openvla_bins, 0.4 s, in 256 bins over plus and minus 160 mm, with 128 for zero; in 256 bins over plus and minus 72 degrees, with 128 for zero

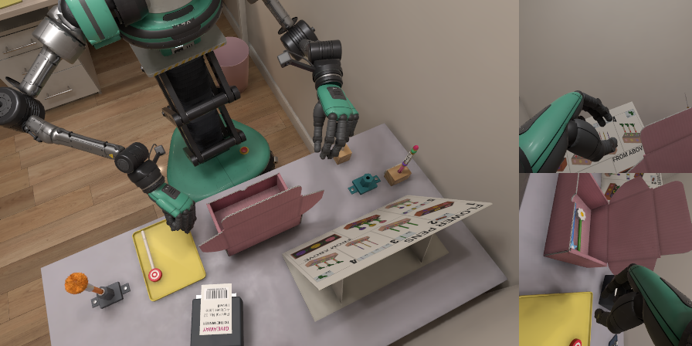R -206 142 878, -8 86 50, 98 17 -13, 10, tips 15 29 124, 15 65 126, 6 43 73, -10 41 65, -21 39 59. L 136 -50 726, -14 93 34, -31 -37 87, 26, tips 15 -26 125, 24 -68 125, 6 -67 125, -10 -40 66, -21 -39 60. Camera 950, -4 -47 -88

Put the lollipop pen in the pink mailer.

85 151 135 126 114 99 27 128 128 128 128 128 128 128 128 128 128 128 128 128 128 128 128 128 128 128 128 128 68 128 128 128 128 128 128 128 128 128 128 128 128 128 128 128
